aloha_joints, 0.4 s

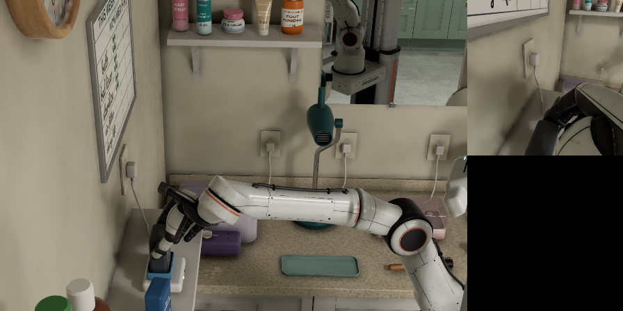R joints -59 19 59 -75 99 83, 552 483 113, 38 37 -85, 70 -71 1, 64, tips 22 25 177, 29 110 178, 5 111 178, -17 104 173, -39 107 155. Torso joints 524. Camera -531 1284 1099, 63 -60 -49, -69 -73 1
[-1.022, 0.338, 1.034, -1.303, 1.736, 1.445, 0.47, 0.022, 0.025, 0.177, 0.029, 0.110, 0.178, 0.005, 0.111, 0.178, -0.017, 0.104, 0.173, -0.039, 0.107, 0.155, 0.524]

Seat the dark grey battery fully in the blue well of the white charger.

[-1.022, 0.341, 1.029, -1.306, 1.739, 1.442, 0.49, 0.022, 0.024, 0.176, 0.029, 0.111, 0.178, 0.005, 0.112, 0.178, -0.017, 0.106, 0.173, -0.039, 0.109, 0.155, 0.524]
